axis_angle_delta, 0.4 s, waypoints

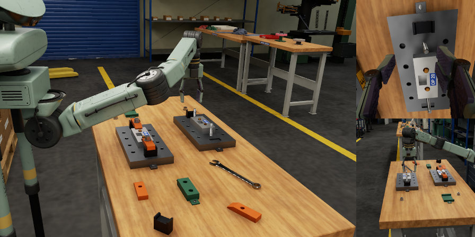R 744 301 131, 1 0 -100, 100 9 1, 62. Base. Camera 498 -1016 540, 14 93 -35, 99 -13 3

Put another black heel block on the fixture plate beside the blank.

position: -3.7 -14.8 -0.5; rotation: 0.00 0.03 -1.00 9.7; gripper: 6.5
base: 0.0 0.0 0.0
